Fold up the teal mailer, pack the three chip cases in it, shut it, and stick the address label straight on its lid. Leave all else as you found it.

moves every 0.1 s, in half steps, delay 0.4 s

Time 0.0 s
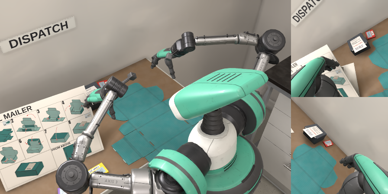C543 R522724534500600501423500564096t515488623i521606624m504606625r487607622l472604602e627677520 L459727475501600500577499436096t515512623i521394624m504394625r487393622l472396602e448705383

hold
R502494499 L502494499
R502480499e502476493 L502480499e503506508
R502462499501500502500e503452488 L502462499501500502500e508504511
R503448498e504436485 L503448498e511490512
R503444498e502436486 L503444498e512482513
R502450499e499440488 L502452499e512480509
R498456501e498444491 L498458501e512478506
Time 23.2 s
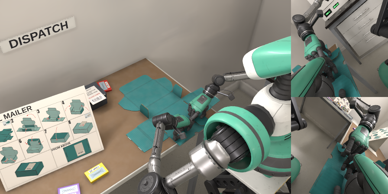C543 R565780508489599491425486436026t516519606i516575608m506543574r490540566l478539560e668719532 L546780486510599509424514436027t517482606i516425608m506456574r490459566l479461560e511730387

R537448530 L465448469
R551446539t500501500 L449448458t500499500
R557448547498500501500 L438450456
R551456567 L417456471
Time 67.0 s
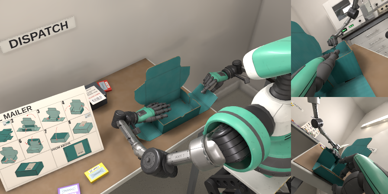C543 R583773549442572463439431461037t515525624i524603625m506552626r490540566l478539560e675726524 L516781502546587515431546444029t555396575i526358599m504346602r482355597l460377583e513731415

Rt500503500 Ll500501502
Rt500503500
R497498500 Lt504502501l500500501
Rt500502500
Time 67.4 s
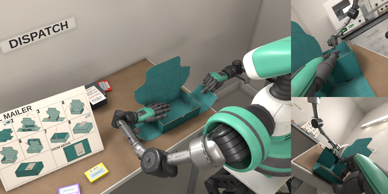C543 R583773549442572463439431461033t515529624i524603625m506551626r490540566l478539560e675726524 L516781502547587515431546444029t554396574i526358599m504346602r482355597l460378585e513731415

Rt500502500 Ll500500499
R498500501t500503500 Ll500499499
hold
R497494500503500498500t500499500 Ll500500499
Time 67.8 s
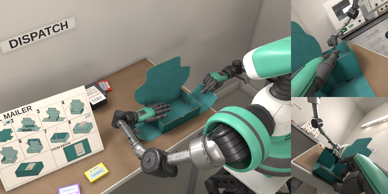C543 R583772549442572463439431461030t515532624i524603625m506551626r490540566l478539560e675726524 L516781502546587515431546444029t555396574i526358599m504346602r482355597l460378586e513731415

R492478496508500487500t501511496i499493502m499493496r500500499l501500499 Ll500502502
R485462489515500474500t503527488i499484504m499486492r500500497l501500497
R474452482525500459500t505539478i499476504m498480487 Ll500500499
R468448476529500452500t505536480i499481502m499479486r500500497 Lt502502502l500500499
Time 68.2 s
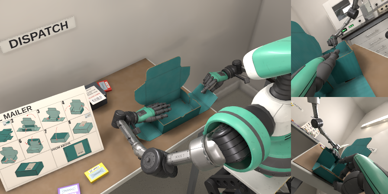C543 R583772549442572463439431461028t516534624i524603625m506551626r490540566l478539560e675726524 L516781502546587515431546444029t556396574i526358599m504346602r482355597l460376584e513731415

R466450478525500457500t505532482i499488501m499477485r500500497l501500498 Li501498497l500499499
R466456478521500465500m498475483l501501498e484460529 Ll500499499
R464462474521500467500t504530483i500497500m497474483r500500497l501501498 Lt501502502l500499499
R463466473521502467500r500500497l500500498 Lt500501502l500501501
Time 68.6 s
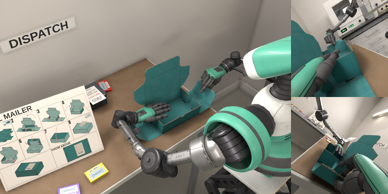C543 R580766547456585471428448454016t515539623i523589629m505551626r490540564l479539557e680718527 L516781502546587515431546444029t556396574i526358599m504346602r482355597l460378586e513731415

R459470471519502469500 Lt500501502
R456476470519502469500i500500499m496472481r500501497l500500498 Lt500501501l500500501
R453482470520500466500t504540482i500489494m495470480l500501498 Lt500501501l500500501
R458486474519502471500t504541482r500501498 Ll500501501
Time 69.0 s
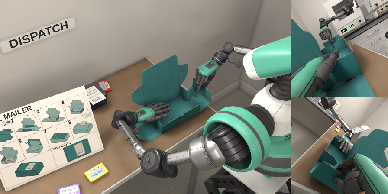C543 R573756542485598490418482446007t516542622i522576629m507553626r490540561l479540555e676709533 L516781502547587516431547444029t554396574i527359600m504346602r482355597l460376584e513731415

R477492485511502485500m495468478r500501498l500501499 Lt500501501l500500501
Ri500500499m494465475l500501499 Lt500500501
R500500500 Lt499500501l500501501
Rt503537479m494463474r499502499 L505518494l500501501
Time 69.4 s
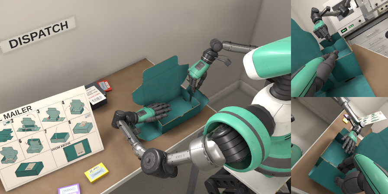C543 R566752538505600503416506446004t516544622i522572628m507554627r490541558l479540552e663708538 L516781502546587516431547444028t551395574i527359600m504346602r482355597l460376584e513731414

R498502501t502530484m495469480r500501500
R504504505498502504500t501512495m498487494 Lt501501501l500500501
R513506511496502508500t500499500m499500500r500499500 Lt502501501
R527508520491502514500t500499500i500501500m500501500r500499500
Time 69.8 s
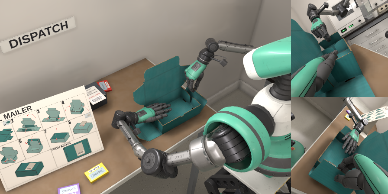C543 R563751536512599508417514446000t517548624i522566624m508557630r490542556l478541551e658708539 L516781502546587516431547444027t549394574i527359600m504346602r482355597l460377585e513731414

R537510527487500519500t500499499i500502500m500501499 Ll499500500
R538504529487500519500t500499499i500503500m500501499 Lt503501501
R535496527487502519500t500495498i500506500m499504498r500500501l500499501 Lt503502501
R540476530481502529500t499482498i501513501m499511496r500499504l500499504 Lt505503501
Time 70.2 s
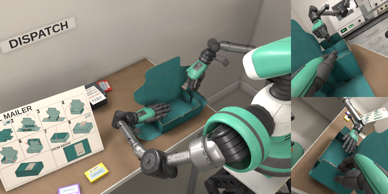C543 R565752537508600505416510446002t517546625i522566624m507559630r490542556l478542551e660708539 L516781502546587516431547445027t549394574i527359600m504346602r482355597l460377585e513731414

R548458535476504538500t498474498i501518502m499513496r500499503l500499503 Lt503502501l500501500
R553472538470504547500t498477500i501518501m500512497r500499507l501498506 Lt506503501l501501500
R551504539469504552500t499488501i500511500m500506499l500500503 Lt505502501l501500499
R548540539467504554500t500497502i500503500l500500503e526528471 Lt504502501l501500500
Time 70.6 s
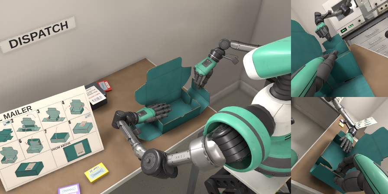C543 R573752542493600495416492447009t517542624i522571624m507562629r490541557l478541551e672707536 L516781502546587516431547445027t550394575i527359600m504346602r482355597l459377585e513732414

R540564535467502554500i500498500r500500502l500500502e498562470 Lt503502501l500501501
R523590521473500547500i500496500r500500502e462602466
R505608506478500538500i500496500m500499500e438618459 Lt501501501
R496578495487500522500i500496500l501500501e448580469 Ll500501501
